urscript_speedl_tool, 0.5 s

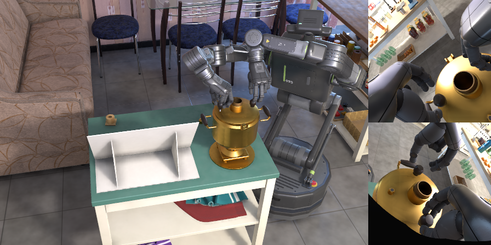R 147 968 1308, 1 100 0, 95 -1 -30, 18, tips 15 30 124, 24 63 125, 6 63 125, -10 43 56, -22 42 51. L 280 952 1337, 0 100 0, -22 0 98, 42, tips 15 -18 125, 24 -76 125, 6 -75 126, -10 -40 66, -21 -39 59. Base. Camera 1975, 0 63 77, 100 0 0

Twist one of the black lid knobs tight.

speedl(in_tool([0.000, 0.001, 0.021, 0.00, 0.00, 0.00]), a=5) # right
rq_move(247) # right
set_thumb([0.000, 0.000, 0.000]) # right
set_index([0.000, 0.000, 0.000]) # right
set_middle([0.000, 0.000, 0.000]) # right
set_ring([0.000, 0.000, 0.000]) # right
set_little([0.000, 0.000, 0.000]) # right
speedl(in_tool([0.000, 0.000, 0.000, 0.00, 0.00, 0.00]), a=5) # left
rq_move(142) # left
set_thumb([0.000, 0.000, 0.000]) # left
set_index([0.000, 0.000, 0.000]) # left
set_middle([0.000, 0.000, 0.000]) # left
set_ring([0.000, 0.000, 0.000]) # left
set_little([0.000, 0.000, 0.000]) # left
set_base([0.000, 0.000, 0.000])
